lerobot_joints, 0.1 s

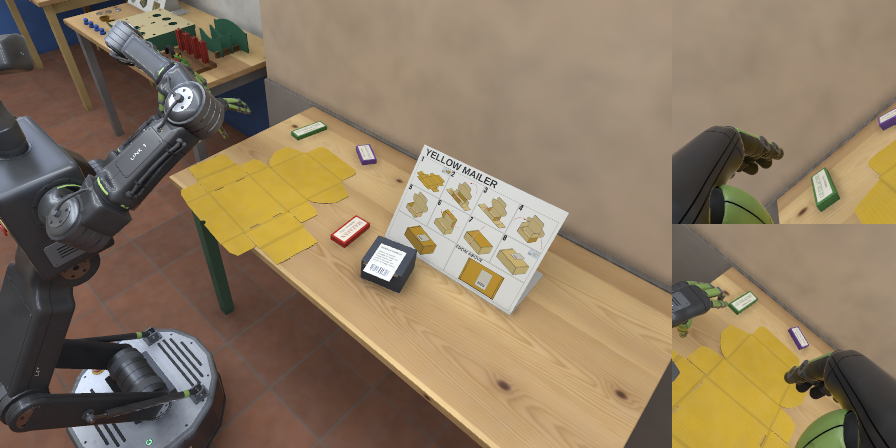R joints 122 15 -83 100 -93 97 -95, 426 21 1202, 0 0 -100, 100 0 0, 96, tips 15 -12 123, 21 106 124, 4 106 125, -13 107 122, -28 104 102. L joints 31 12 -8 91 25 -45 -8, 673 184 959, 60 -16 -78, -76 20 -62, 96, tips 15 12 123, 21 -106 124, 4 -106 125, -13 -107 122, -28 -104 102. Torso joints 418. Base. Camera -73 -1050 1808, 51 51 -69, 71 -71 0
{"right_j1.pos": 122.4, "right_j2.pos": 15.0, "right_j3.pos": -83.0, "right_j4.pos": 100.5, "right_j5.pos": -93.4, "right_j6.pos": 96.6, "right_j7.pos": -95.1, "right_grip.pos": 100, "right_thumb_x.pos": 14.9, "right_thumb_y.pos": -12.0, "right_thumb_z.pos": 123.1, "right_index_x.pos": 21.1, "right_index_y.pos": 105.6, "right_index_z.pos": 124.2, "right_middle_x.pos": 3.9, "right_middle_y.pos": 106.3, "right_middle_z.pos": 125.3, "right_ring_x.pos": -12.6, "right_ring_y.pos": 106.7, "right_ring_z.pos": 121.6, "right_little_x.pos": -28.2, "right_little_y.pos": 104.3, "right_little_z.pos": 102.2, "left_j1.pos": 31.0, "left_j2.pos": 12.5, "left_j3.pos": -7.7, "left_j4.pos": 90.7, "left_j5.pos": 25.2, "left_j6.pos": -44.7, "left_j7.pos": -7.5, "left_grip.pos": 100, "left_thumb_x.pos": 15.1, "left_thumb_y.pos": 12.0, "left_thumb_z.pos": 123.1, "left_index_x.pos": 21.1, "left_index_y.pos": -105.7, "left_index_z.pos": 124.2, "left_middle_x.pos": 4.0, "left_middle_y.pos": -106.2, "left_middle_z.pos": 125.3, "left_ring_x.pos": -12.6, "left_ring_y.pos": -106.9, "left_ring_z.pos": 121.5, "left_little_x.pos": -28.2, "left_little_y.pos": -104.4, "left_little_z.pos": 102.2, "t1.pos": 417.9, "forward.pos": 0.0, "left.pos": 0.0, "turn_left.pos": 0.0}

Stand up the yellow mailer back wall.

{"right_j1.pos": 122.5, "right_j2.pos": 15.0, "right_j3.pos": -82.9, "right_j4.pos": 100.4, "right_j5.pos": -93.3, "right_j6.pos": 96.6, "right_j7.pos": -95.2, "right_grip.pos": 100, "right_thumb_x.pos": 14.9, "right_thumb_y.pos": -12.0, "right_thumb_z.pos": 123.1, "right_index_x.pos": 21.1, "right_index_y.pos": 105.6, "right_index_z.pos": 124.3, "right_middle_x.pos": 3.9, "right_middle_y.pos": 106.3, "right_middle_z.pos": 125.3, "right_ring_x.pos": -12.6, "right_ring_y.pos": 106.7, "right_ring_z.pos": 121.6, "right_little_x.pos": -28.2, "right_little_y.pos": 104.3, "right_little_z.pos": 102.2, "left_j1.pos": 31.2, "left_j2.pos": 11.8, "left_j3.pos": -7.9, "left_j4.pos": 90.7, "left_j5.pos": 25.0, "left_j6.pos": -44.4, "left_j7.pos": -8.0, "left_grip.pos": 100, "left_thumb_x.pos": 15.1, "left_thumb_y.pos": 12.0, "left_thumb_z.pos": 123.1, "left_index_x.pos": 21.1, "left_index_y.pos": -105.6, "left_index_z.pos": 124.2, "left_middle_x.pos": 4.0, "left_middle_y.pos": -106.2, "left_middle_z.pos": 125.3, "left_ring_x.pos": -12.6, "left_ring_y.pos": -106.9, "left_ring_z.pos": 121.5, "left_little_x.pos": -28.2, "left_little_y.pos": -104.4, "left_little_z.pos": 102.2, "t1.pos": 417.2, "forward.pos": 0.0, "left.pos": 0.1, "turn_left.pos": 0.0}
